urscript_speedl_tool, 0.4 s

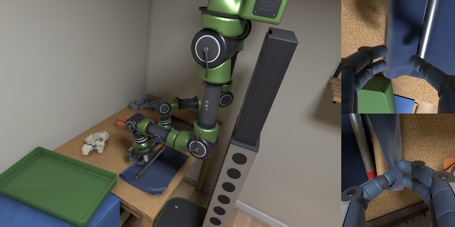R 25 848 1059, -30 94 17, -82 -35 46, 0, tips 0 -7 143, 12 7 145, -12 7 145. L -73 852 879, -21 97 13, 84 24 -48, 30, tips 0 24 145, 12 -23 146, -12 -23 146. Base. Camera 939, 7 52 85, 99 -13 0

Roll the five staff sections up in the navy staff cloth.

speedl(in_tool([0.000, 0.008, -0.006, 0.00, 0.00, 0.00]), a=5) # right
rq_move(255) # right
set_thumb([0.000, 0.006, -0.004]) # right
set_index([0.000, 0.000, 0.000]) # right
set_middle([0.000, -0.005, -0.002]) # right
speedl(in_tool([0.000, 0.000, 0.000, 0.00, 0.00, 0.00]), a=5) # left
rq_move(195) # left
set_thumb([0.000, 0.000, 0.000]) # left
set_index([0.000, 0.000, 0.000]) # left
set_middle([0.000, 0.000, 0.000]) # left
set_base([0.000, 0.000, 0.000])
